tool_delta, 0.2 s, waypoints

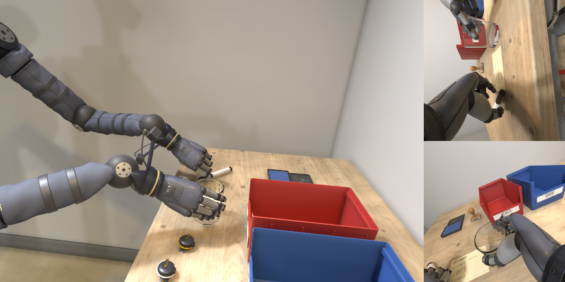R 8 384 584, 51 56 66, 79 0 -61, 70, tips 15 5 125, 21 90 126, 4 90 126, -13 88 122, -28 86 109. L -3 427 769, 53 73 43, -63 0 78, 24, tips 15 -20 124, 15 -74 125, 7 -44 75, -10 -40 66, -22 -39 60. Camera 452, 2 38 93, 100 -5 0

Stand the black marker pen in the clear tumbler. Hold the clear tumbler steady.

R500500499500500500486t500516500i500492501m500495500r500498500 L506499507500500499499t500500500i500500500m500500500r500500500l500500500
